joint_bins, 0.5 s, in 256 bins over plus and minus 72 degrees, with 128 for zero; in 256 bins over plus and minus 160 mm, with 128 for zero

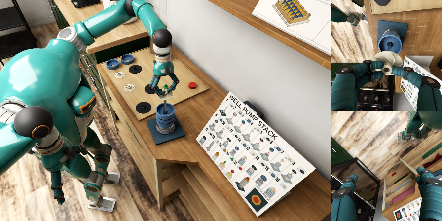R joints -14 104 61 126 -57 108 138, 254 -360 1135, 0 -1 -100, 0 100 -1, 126, tips 0 -75 146, 12 74 147, -12 74 147. L joints 114 58 -85 99 -67 72 94, 480 69 1064, 6 -26 -96, 86 50 -8, 15, tips 0 19 130, 12 -14 130, -12 -13 131. Torso joints 469. Base. Camera 558 -613 1730, -7 66 -75, 99 10 -1

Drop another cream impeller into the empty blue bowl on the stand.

128 128 128 128 128 128 128 255 128 128 128 128 128 128 128 128 128 127 128 125 130 126 123 130 1 128 128 128 128 128 128 128 128 128 128 128 128 128
